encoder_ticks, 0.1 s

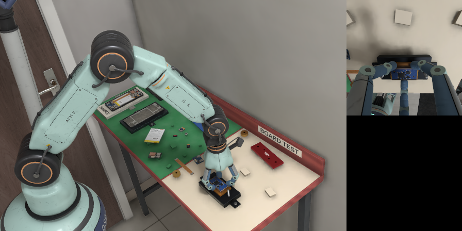R joints -3 34 105 0 35 94, 470 33 40, -2 1 -100, -2 -100 -1, 41, tips 0 -27 146, 23 11 146, -28 16 147. Torso joints 281. Base. Camera 400 -815 959, -3 81 -59, 98 -9 -18
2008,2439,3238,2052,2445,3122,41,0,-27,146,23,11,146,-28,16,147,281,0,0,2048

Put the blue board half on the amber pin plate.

2009,2440,3238,2054,2443,3120,51,0,-36,147,31,18,147,-31,18,147,281,0,0,2048
